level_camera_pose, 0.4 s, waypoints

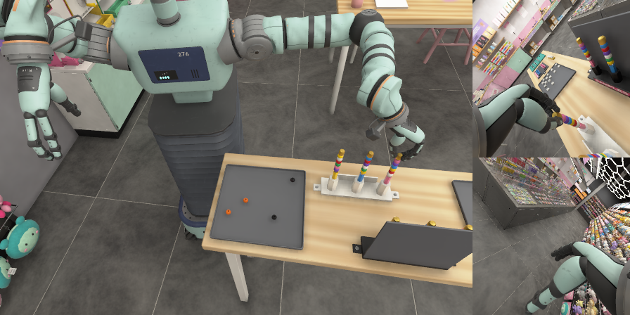R -324 341 348, 0 100 0, -3 0 -100, 81, tips 13 -10 103, 18 89 104, 3 90 105. L 351 603 459, -1 100 1, -97 -1 25, 7, tips 13 -29 104, 20 -49 106, 5 -49 106. Base. Camera 1592, -7 78 62, 100 9 0
R419585337500600500497500400081t500500500i500500500m500500500 L588651365499600501403499525007t500500500i500500500m500500500 B500500500

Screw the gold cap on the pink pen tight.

L589651365500600500454500589000t501486495i499507497m499506497
